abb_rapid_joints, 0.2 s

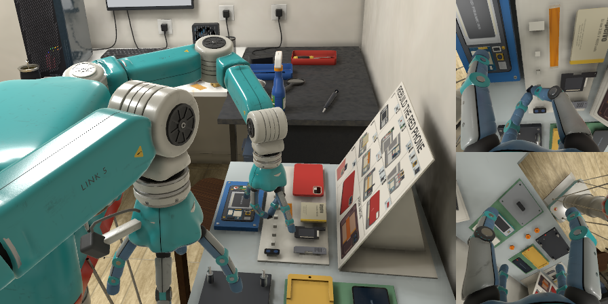R joints 103 95 -70 127 121 -98 -33, 316 -329 285, 0 0 -100, 0 100 0, 126, tips 0 -73 123, 72 0 123, 0 72 123, -72 0 123. L joints 87 49 -86 104 -89 76 106, 447 159 58, 0 0 -100, 83 56 0, 2, tips 0 7 122, 83 0 118, 0 -8 122, -83 0 118. Torso joints 409. Base. Camera 410 -782 687, -4 89 -45, 100 2 -5
T_ROB_R: MoveAbsJ [102.7,95.1,-70.1,127.0,121.4,-98.2,-33.1], vmax, fine, tool0;
T_ROB_R: g_MoveTo 126.1;
T_ROB_R: Set_thumb [0.0,-72.6,123.2];
T_ROB_R: Set_index [72.4,0.0,123.3];
T_ROB_R: Set_middle [0.0,72.4,123.3];
T_ROB_R: Set_ring [-72.4,0.0,123.3];
T_ROB_L: MoveAbsJ [86.5,49.1,-85.9,103.6,-88.9,75.8,105.7], vmax, fine, tool0;
T_ROB_L: g_MoveTo 1.5;
T_ROB_L: Set_thumb [0.0,7.1,122.3];
T_ROB_L: Set_index [83.4,0.0,117.8];
T_ROB_L: Set_middle [0.0,-7.8,122.1];
T_ROB_L: Set_ring [-82.8,0.0,118.4];
Set_torso [409.4];
Set_base [0.0,0.0,0.0];

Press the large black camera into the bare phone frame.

T_ROB_R: MoveAbsJ [102.6,95.1,-70.1,127.1,121.2,-98.0,-33.1], vmax, fine, tool0;
T_ROB_L: MoveAbsJ [86.0,54.4,-86.9,111.0,-89.8,74.6,91.7], vmax, fine, tool0;
T_ROB_L: g_MoveTo 0.0;
T_ROB_L: Set_thumb [0.0,4.5,120.7];
T_ROB_L: Set_index [83.0,0.0,118.0];
T_ROB_L: Set_middle [0.0,-2.6,119.2];
T_ROB_L: Set_ring [-82.7,0.0,118.5];
Set_torso [410.6];
